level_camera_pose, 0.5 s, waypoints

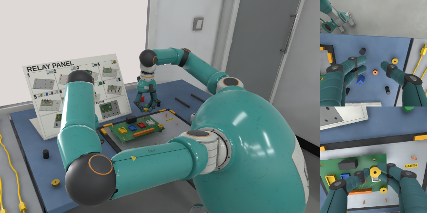R -23 541 1017, 0 100 0, 85 0 53, 13, tips 0 -15 144, 12 15 146, -12 15 146. L -192 506 630, -1 100 1, -82 0 -58, 29, tips 0 24 145, 12 -23 146, -12 -22 146. Base. Camera 623, 4 46 89, 100 -8 0
R494635504500600500585500553013t500500500i500500500m500500500 L452626407499600501418500442029t500500500i500500500m500500500 B500500500

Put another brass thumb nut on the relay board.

R494638504500600499585500553001t500519490i500484493m500484494 L452627408499600501418500442029i500499500
